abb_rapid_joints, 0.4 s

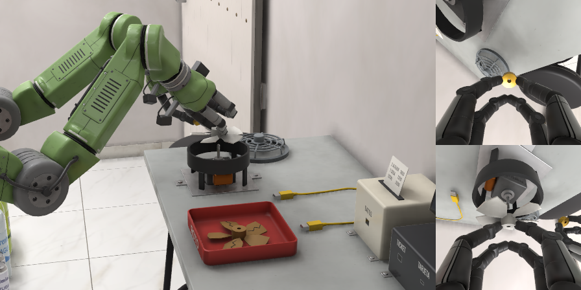R joints -23 2 45 89 36 -111 -55, 604 32 129, 65 29 -71, -41 91 0, 17, tips 19 -16 146, 18 17 146, -18 5 142, -18 -6 142. L joints 1 -22 71 77 149 102 102, 601 201 94, 66 -1 -75, -52 71 -47, 19, tips 18 18 146, 18 -16 147, -18 -6 146, -18 4 146. Torso joints 644. Base. Camera 211 -1291 609, 26 90 -36, 96 -28 0
T_ROB_R: MoveAbsJ [-23.5,2.3,44.7,88.7,36.2,-110.6,-54.6], vmax, fine, tool0;
T_ROB_R: g_MoveTo 16.9;
T_ROB_R: Set_thumb [18.6,-15.7,145.7];
T_ROB_R: Set_index [18.4,17.3,146.0];
T_ROB_R: Set_middle [-18.4,4.7,141.9];
T_ROB_R: Set_ring [-18.4,-5.7,142.3];
T_ROB_L: MoveAbsJ [0.8,-22.3,71.3,77.2,149.2,102.4,102.1], vmax, fine, tool0;
T_ROB_L: g_MoveTo 18.9;
T_ROB_L: Set_thumb [18.3,18.4,146.0];
T_ROB_L: Set_index [18.4,-16.4,146.5];
T_ROB_L: Set_middle [-18.4,-6.0,146.3];
T_ROB_L: Set_ring [-18.4,4.2,146.4];
Set_torso [644.3];
Set_base [0.0,0.0,0.0];

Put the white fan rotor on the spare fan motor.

T_ROB_R: MoveAbsJ [-23.5,1.6,43.8,89.1,35.5,-109.0,-55.4], vmax, fine, tool0;
T_ROB_R: g_MoveTo 2.7;
T_ROB_R: Set_thumb [18.6,-6.7,142.8];
T_ROB_R: Set_index [18.4,2.3,141.0];
T_ROB_R: Set_middle [-18.4,1.7,140.9];
T_ROB_R: Set_ring [-18.4,-2.7,141.4];
T_ROB_L: MoveAbsJ [0.8,-22.4,71.4,77.3,149.2,102.4,102.1], vmax, fine, tool0;
T_ROB_L: g_MoveTo 4.2;
T_ROB_L: Set_thumb [18.3,3.6,140.0];
T_ROB_L: Set_index [18.4,4.7,138.0];
T_ROB_L: Set_middle [-18.4,16.9,134.0];
T_ROB_L: Set_ring [-18.4,-19.3,133.3];
Set_base [-0.1,0.0,0.0];
